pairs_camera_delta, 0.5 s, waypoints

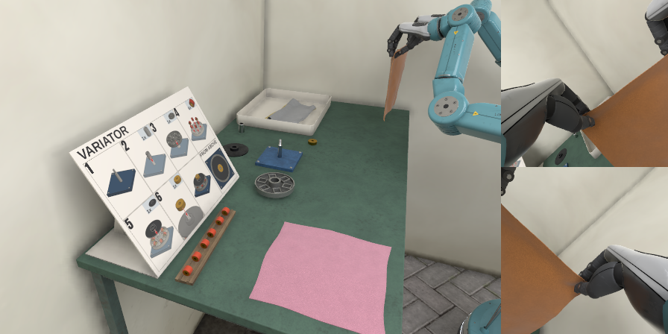R 590 -458 1306, -34 56 75, -69 -69 20, 0, tips 14 38 125, 22 49 125, 3 47 126. L 473 -378 1167, -29 54 79, 69 69 -22, 0, tips 14 -37 125, 18 -50 125, 4 -47 125. Base. Camera 565, 0 -86 -50

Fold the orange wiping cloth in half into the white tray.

R: position x=-2 y=+0 z=+2 rotation rx=-0.1 ry=+0.1 rz=-0.1 thumb thumb_x=+2 thumb_y=+19 thumb_z=-7 index index_x=-2 index_y=-11 index_z=-4 middle middle_x=+1 middle_y=-6 middle_z=-3 | L: position x=-2 y=+1 z=+2 rotation rx=-0.1 ry=+0.1 rz=-0.1 thumb thumb_x=+3 thumb_y=-19 thumb_z=-7 index index_x=+2 index_y=+13 index_z=-5 middle middle_x=+0 middle_y=+5 middle_z=-2 | base forward=+92 left=+37 turn_left=+2.7
